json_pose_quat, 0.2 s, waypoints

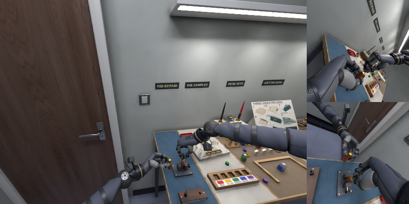R 532 -254 114, -1 0 -100, 56 83 0, 2, tips 16 37 124, 24 55 125, 6 53 125, -10 43 56, -22 42 51. L 519 -163 106, -29 -96 -5, -96 29 0, 12, tips 15 -32 124, 21 -58 125, 4 -59 125, -13 -57 121, -27 -55 109. Base. Camera 141 -17 594, 92 -17 -36, -18 -98 0
{"right": {"position": [0.532, -0.254, 0.114], "rotation": [0.003, -0.293, -0.956, 0.001], "gripper": 0.002, "thumb": [0.016, 0.037, 0.124], "index": [0.024, 0.055, 0.125], "middle": [0.006, 0.053, 0.125], "ring": [-0.010, 0.043, 0.056], "little": [-0.022, 0.042, 0.051]}, "left": {"position": [0.519, -0.163, 0.106], "rotation": [0.553, 0.432, -0.582, 0.412], "gripper": 0.012, "thumb": [0.015, -0.032, 0.124], "index": [0.021, -0.058, 0.125], "middle": [0.004, -0.059, 0.125], "ring": [-0.013, -0.057, 0.121], "little": [-0.027, -0.055, 0.109]}, "base": [0.000, 0.000, 0.000]}

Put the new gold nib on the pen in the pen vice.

{"right": {"position": [0.532, -0.255, 0.112], "rotation": [0.003, -0.423, -0.906, 0.000], "gripper": 0.000, "thumb": [0.015, 0.048, 0.120], "index": [0.023, 0.050, 0.123], "middle": [0.006, 0.047, 0.122], "ring": [-0.011, 0.043, 0.056], "little": [-0.022, 0.041, 0.051]}, "left": {"rotation": [0.553, 0.430, -0.586, 0.408], "gripper": 0.000, "thumb": [0.015, -0.043, 0.121], "index": [0.020, -0.050, 0.123], "middle": [0.004, -0.055, 0.123], "ring": [-0.013, -0.055, 0.121]}, "base": [0.000, 0.000, -0.001]}
